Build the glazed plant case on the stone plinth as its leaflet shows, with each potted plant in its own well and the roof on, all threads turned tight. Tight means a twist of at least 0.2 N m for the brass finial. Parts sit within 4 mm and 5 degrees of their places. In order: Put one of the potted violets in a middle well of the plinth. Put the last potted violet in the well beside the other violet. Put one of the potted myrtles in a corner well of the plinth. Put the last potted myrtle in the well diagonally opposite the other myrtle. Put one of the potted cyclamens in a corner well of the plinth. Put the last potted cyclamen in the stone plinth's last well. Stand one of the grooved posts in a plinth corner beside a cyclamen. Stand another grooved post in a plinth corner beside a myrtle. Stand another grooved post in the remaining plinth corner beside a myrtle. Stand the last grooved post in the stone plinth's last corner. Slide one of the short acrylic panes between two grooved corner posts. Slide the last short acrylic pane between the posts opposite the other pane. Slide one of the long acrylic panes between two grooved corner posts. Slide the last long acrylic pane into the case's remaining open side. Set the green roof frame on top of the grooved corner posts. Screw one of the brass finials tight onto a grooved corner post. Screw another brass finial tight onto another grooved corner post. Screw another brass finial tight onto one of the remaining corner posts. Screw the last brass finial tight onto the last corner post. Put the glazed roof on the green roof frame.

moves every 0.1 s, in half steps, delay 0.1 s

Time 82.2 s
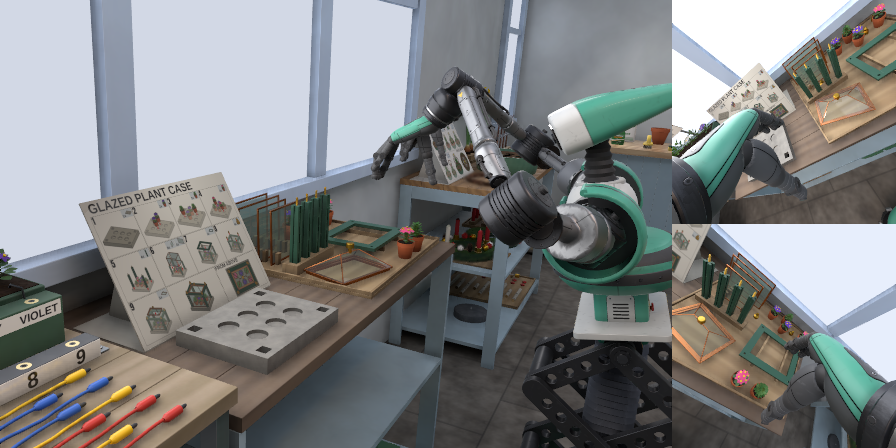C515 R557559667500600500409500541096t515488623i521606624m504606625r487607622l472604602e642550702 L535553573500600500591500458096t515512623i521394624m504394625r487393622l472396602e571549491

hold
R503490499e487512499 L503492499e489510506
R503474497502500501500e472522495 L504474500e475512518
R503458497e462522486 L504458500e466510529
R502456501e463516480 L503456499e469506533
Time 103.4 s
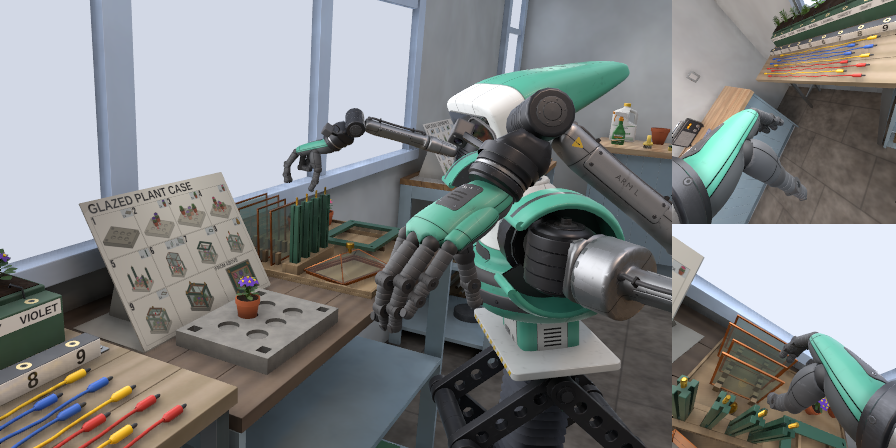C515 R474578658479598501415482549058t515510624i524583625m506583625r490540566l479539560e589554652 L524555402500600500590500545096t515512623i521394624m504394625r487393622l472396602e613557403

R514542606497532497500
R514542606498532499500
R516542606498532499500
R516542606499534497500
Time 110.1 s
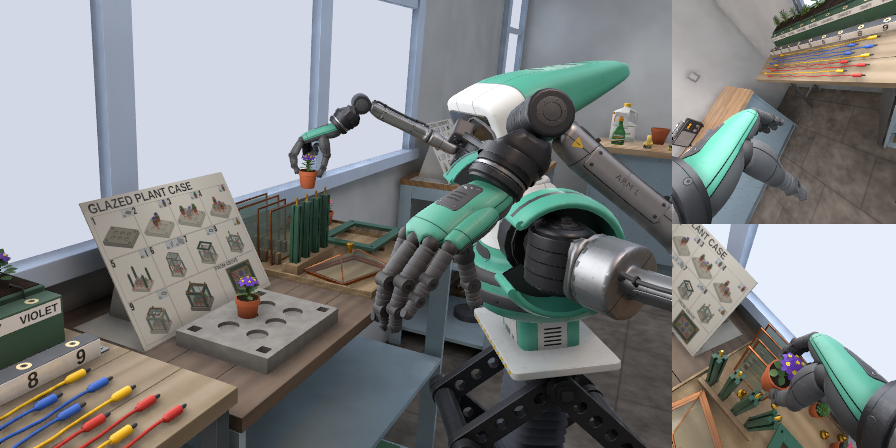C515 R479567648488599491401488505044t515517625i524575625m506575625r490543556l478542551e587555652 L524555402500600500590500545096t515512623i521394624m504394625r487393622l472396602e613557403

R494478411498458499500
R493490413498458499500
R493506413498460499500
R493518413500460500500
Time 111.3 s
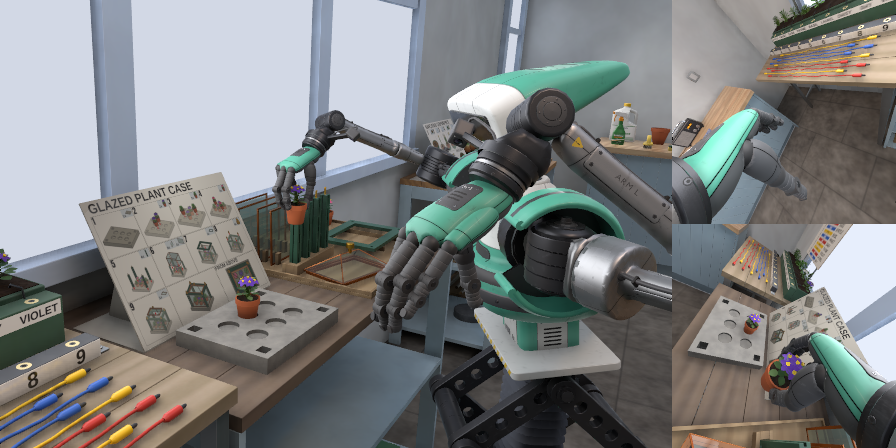C515 R475579594498599485431488429044t515517625i524575625m506575625r490543556l478542551e565561652 L524555402500600500590500545096t515512623i521394624m504394625r487393622l472396602e613557403

R492542410498460499500
R491544412500460500500e431522473
R493544413500460500500
R494542411499460502500
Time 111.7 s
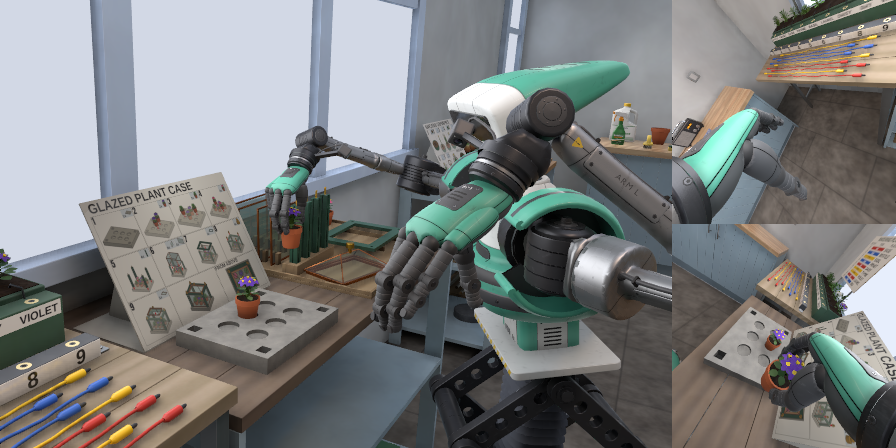C515 R474587576503599485454488412044t515517625i524575625m506575625r490543556l478542551e552566648 L524555402500600500590500545096t515512623i521394624m504394625r487393622l472396602e613557403

R494542411500460500500
R492542410500458500500
R494542411500458500500
R494544411500460500500e434524440
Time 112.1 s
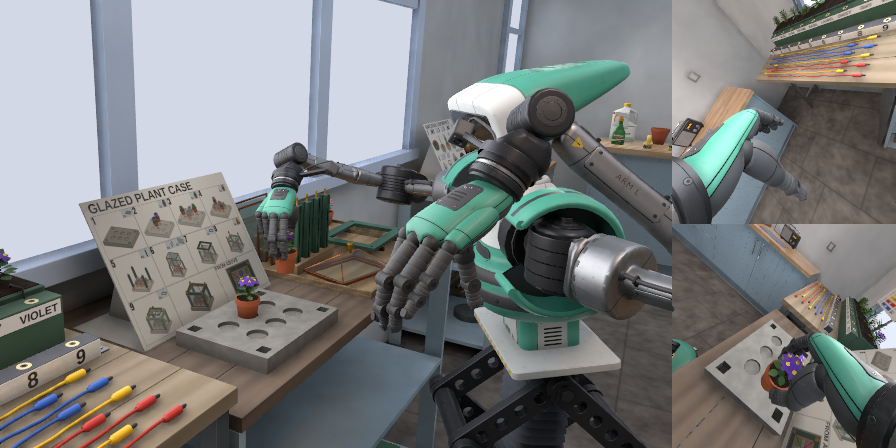C515 R472596558508599486481488403044t515517625i524575625m506575625r490543556l478542551e537572639 L524555402500600500589500545096t515512623i521394624m504394625r487393622l472396602e613557403

R494542411499460502500e436520434
R493542413500462500500e439518429
R494536422498466499500
R496530436500472500500
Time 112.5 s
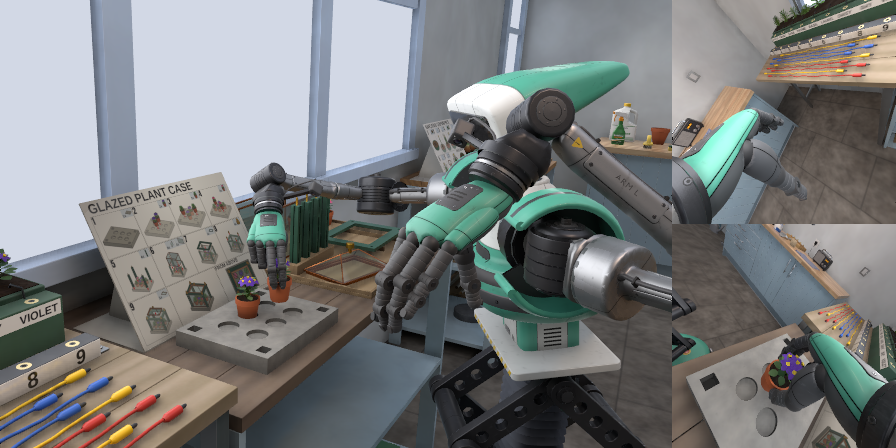C515 R471605541511599489508488401044t515517625i524575625m506575625r490543556l478542551e524576626 L524555402500600500589500545096t515512623i521394624m504394625r487393622l472396602e613557403

R498526458499480502500
R500524478499490502500
R500516494
hold
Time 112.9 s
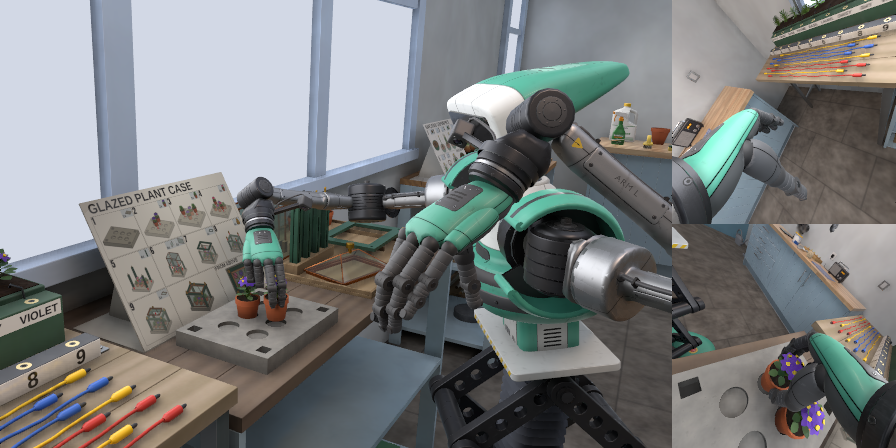C515 R471610533512599490520488403044t515517625i524575625m506575625r490543556l478542551e518579616 L524555402500600500590500545096t515512623i521394624m504394625r487393622l472396602e613557403

hold
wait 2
R500500500
R499506502
R499510502
